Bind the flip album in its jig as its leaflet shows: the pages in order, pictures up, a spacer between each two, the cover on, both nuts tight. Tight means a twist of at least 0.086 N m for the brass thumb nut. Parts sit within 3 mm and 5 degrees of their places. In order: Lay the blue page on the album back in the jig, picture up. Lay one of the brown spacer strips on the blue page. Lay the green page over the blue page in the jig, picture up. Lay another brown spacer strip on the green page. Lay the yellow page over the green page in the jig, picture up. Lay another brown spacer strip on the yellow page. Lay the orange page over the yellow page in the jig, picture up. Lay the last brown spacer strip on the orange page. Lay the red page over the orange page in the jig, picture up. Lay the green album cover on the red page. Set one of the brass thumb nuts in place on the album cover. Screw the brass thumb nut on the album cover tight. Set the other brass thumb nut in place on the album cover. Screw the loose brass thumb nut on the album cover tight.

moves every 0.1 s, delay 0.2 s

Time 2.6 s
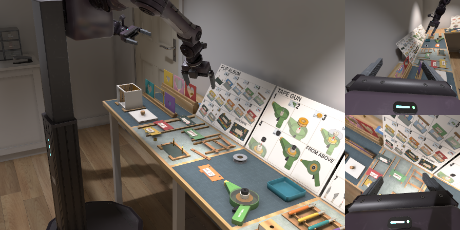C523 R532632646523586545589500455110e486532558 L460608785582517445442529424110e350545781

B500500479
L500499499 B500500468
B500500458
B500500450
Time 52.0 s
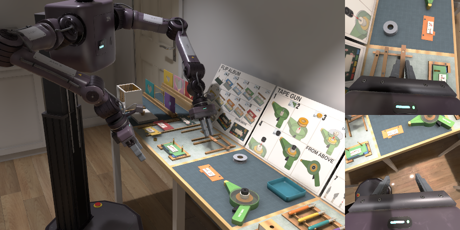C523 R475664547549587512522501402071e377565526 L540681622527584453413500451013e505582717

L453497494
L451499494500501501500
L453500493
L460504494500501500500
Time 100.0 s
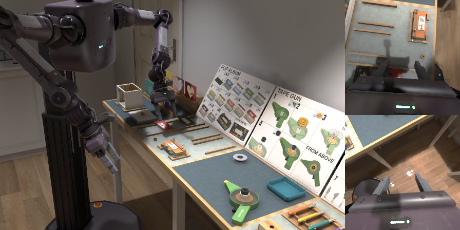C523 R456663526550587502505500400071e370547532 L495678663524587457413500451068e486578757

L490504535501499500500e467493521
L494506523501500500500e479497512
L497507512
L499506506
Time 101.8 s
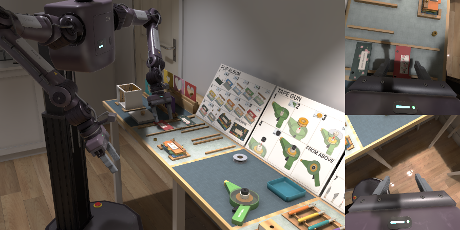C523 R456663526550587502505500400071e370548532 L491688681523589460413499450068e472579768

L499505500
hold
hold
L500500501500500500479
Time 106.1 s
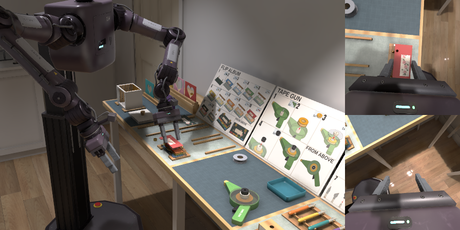C523 R456663526550587502505500400071e370547532 L501684614522589459411501454049e502593712

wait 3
L501500502
L503500504
L506501505
L506502506
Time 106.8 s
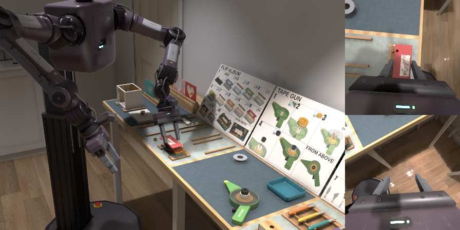C523 R456663526550587502505500400071e370547532 L502684614522589459411501454049e502593712

L504504505
L502505503
L500506501500499501500
L500507501
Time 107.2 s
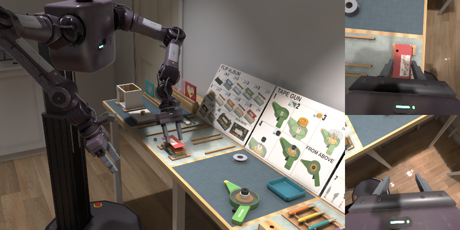C523 R456663526550587502505500400071e370547532 L504685616522589459411501454049e502593714

L500506501
L499504501
hold
hold
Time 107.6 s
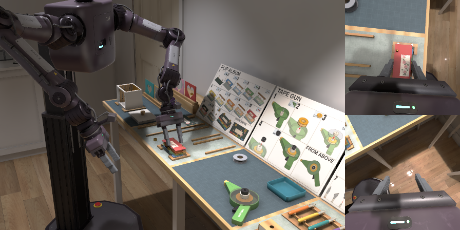C523 R456663526550587502505500400071e370547532 L504688616521589460412500453049e501595713

hold
L500499501500500500512
hold
hold
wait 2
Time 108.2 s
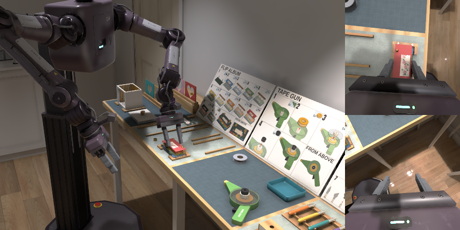C523 R456663526550587502505500400071e370547532 L504689616521589460412500453053e501595713

hold
L499497501
L499493501
L500487505
L501481511
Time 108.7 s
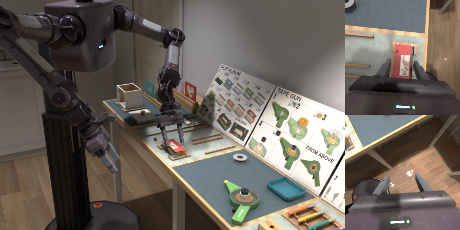C523 R456663526550587502505500400071e370547532 L504688616521589460412500453061e501595713

L503480521500500500507
L506483533
L508489543
L508495549501499500500
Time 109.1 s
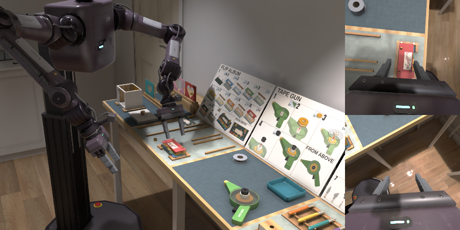C523 R456664526550587503505500400071e370547532 L506680622521589459412500453061e502591719

L509498552
L510500553501499501500
L509500553e479486540
L509500553501499500500e477485538
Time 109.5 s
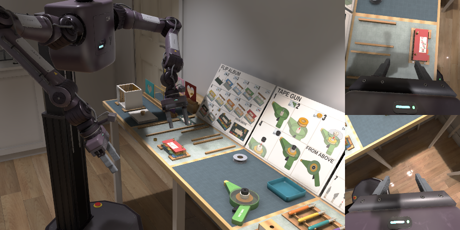C523 R456663526550587502505500400071e370547532 L510678644522589461412500452068e497585738

L510500553501499500500
L509500553
L510500553501499500500
L510500553
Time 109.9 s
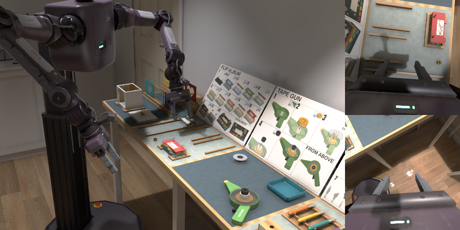C523 R456663526550587502505500400071e370547532 L514678667522590462413500451068e486579756

L509501548501499501500
L507503541
L505505530
L502507517501500500500
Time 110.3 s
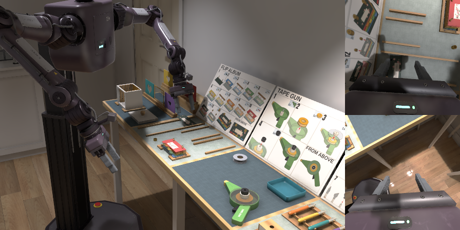C523 R456663526550587502505500400071e370547532 L519679689522591463414500450068e473574768

L500506507
L500504502
L500502501
hold
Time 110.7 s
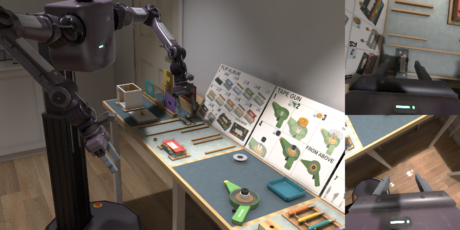C523 R456663526550587502505500400071e370547532 L520681696521591464413500450068e469574771

hold
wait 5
L499500499
hold
hold
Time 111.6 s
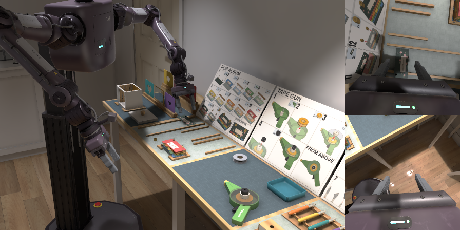C523 R456663526550587502505500400071e370547532 L520682696521591464414501450068e470574770

L499499501
hold
L500500500
L501503499
L501507498
L503513495500499500500
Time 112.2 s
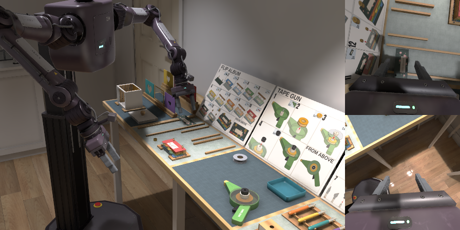C523 R456663526550587502505500400071e370547532 L520682695521591464414501450068e470574770

L505518494
L504519494e516507488
L502518496
L501513499
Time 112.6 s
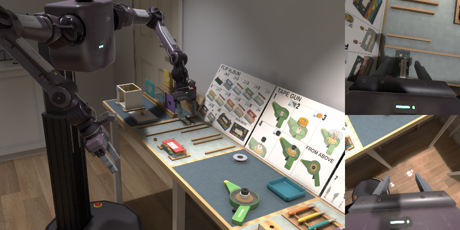C523 R456663526550587502505500400071e370547532 L522689693521591464414500449068e474577767

L499510501
L499505501
L499503501
hold
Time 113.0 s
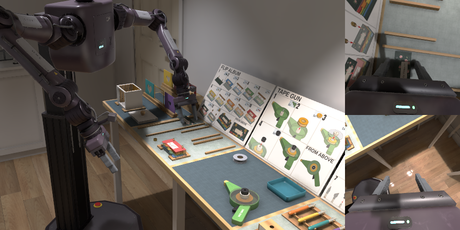C523 R456663526550587502505500400071e370547532 L522695692522591465414501449068e478579764

hold
L499499500500500499479
hold
hold
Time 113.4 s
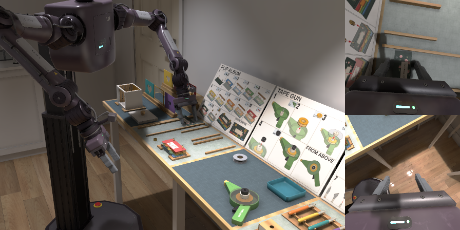C523 R456663526550587502505500400071e370547532 L523695692522591465414501449068e478580764

hold
hold
hold
hold
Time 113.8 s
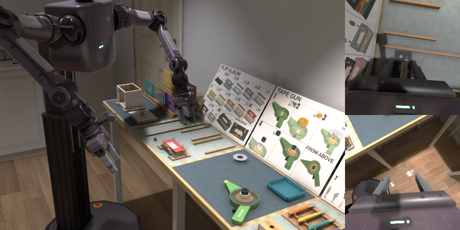C523 R456663526550587502505500400071e370547532 L522695692522591465414501449050e478580764

L500498501500500500497
L500495501
L499490500
L499485500
L499481501
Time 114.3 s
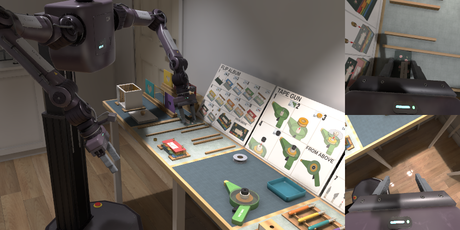C523 R456663526550587502505500400071e370547532 L523694692522591465414501449049e478579764

L499479501
L499483501
L499490500
L500495500
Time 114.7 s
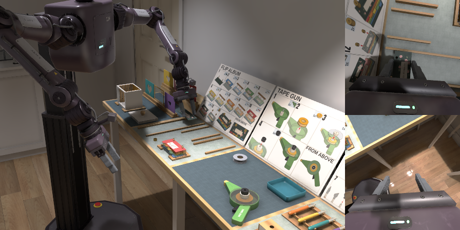C523 R456663526550587502505500400071e370547532 L522686692522591465414501449049e475576767

hold
hold
hold
L497496496
L496492490
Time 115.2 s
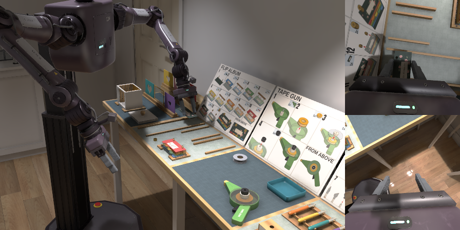C523 R456663526550587502505500400071e370548532 L523684692522591465414501449049e474575768

L495488480499500500500
L493486470
L491489461499501500500
L489494455499501499500e525506478
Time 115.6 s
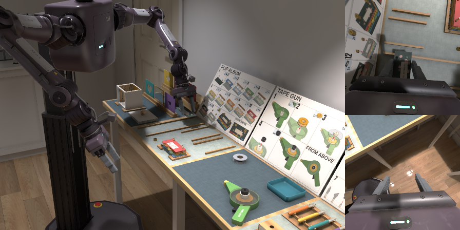C523 R456663526550587502505500400071e370547532 L521680685522591464414501449049e475575767

L488497453498501499500e526508474
L488499452e527509471
L487500452498500499500e526511467
L488499452498501499500
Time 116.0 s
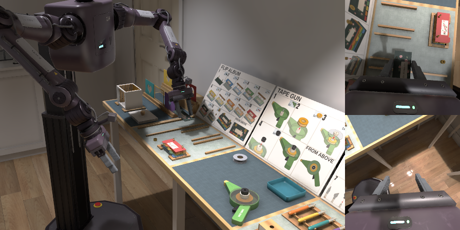C523 R456663526550587502505500400071e370547532 L516678665522590462413500450049e485578758

L488500452498501499500
L488500452498501499500
L488500452498501500500
L488500453498501500500
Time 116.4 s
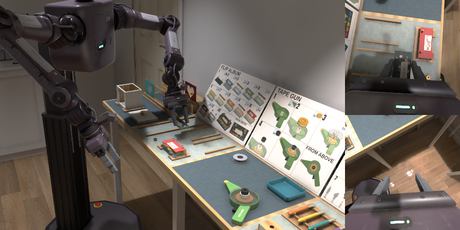C523 R456663526550587502505500400071e370547532 L511678643523588459413500451049e495583743

L488500453498501499500e512510457
L489501456498501499500
L491504463498500499500
L492507471
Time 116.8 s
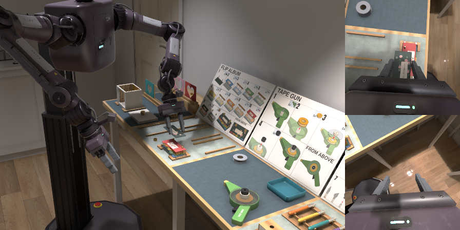C523 R456664526550587502505500400071e370547532 L506678621523587457412499453049e501589724

L494508483
L497508493
L499506499
L500503501499501500500
